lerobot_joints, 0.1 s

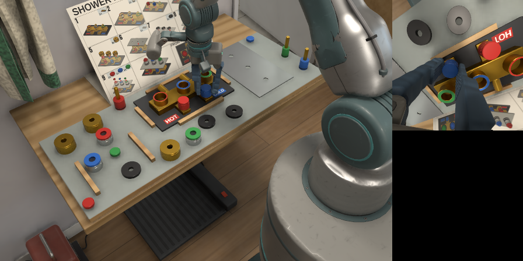R joints 1 38 113 1 28 40, 530 -3 64, 0 1 -100, 67 75 1, 30. Torso joints 185. Camera -152 469 773, 57 -38 -73, -58 -81 -4
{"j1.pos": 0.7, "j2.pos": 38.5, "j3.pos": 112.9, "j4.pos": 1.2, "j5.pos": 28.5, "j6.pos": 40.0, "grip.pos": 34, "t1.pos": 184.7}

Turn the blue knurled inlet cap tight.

{"j1.pos": 1.0, "j2.pos": 38.7, "j3.pos": 112.4, "j4.pos": -0.9, "j5.pos": 28.6, "j6.pos": 72.8, "grip.pos": 23, "t1.pos": 184.7}
